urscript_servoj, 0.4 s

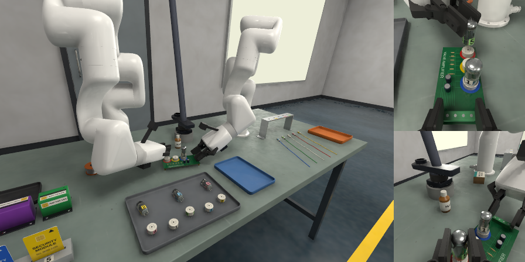R joints -12 12 2 158 46 81 -172, 197 -185 80, -51 82 -27, 85 52 -2, 21. L joints 26 11 23 153 116 43 -164, 229 -42 40, -17 -80 -57, -98 20 0, 39. Camera 834 -407 433, -80 47 -38, 49 87 4
servoj([-0.2175, 0.2105, 0.0340, 2.7620, 0.8039, 1.4098, -2.9943]) # right
rq_move(196) # right
servoj([0.4611, 0.1974, 0.3982, 2.6680, 2.0241, 0.7431, -2.8657]) # left
rq_move(143) # left

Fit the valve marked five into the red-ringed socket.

servoj([-0.2166, 0.3074, 0.0400, 2.7344, 0.8184, 1.3716, -3.0416]) # right
rq_move(255) # right
rq_move(170) # left
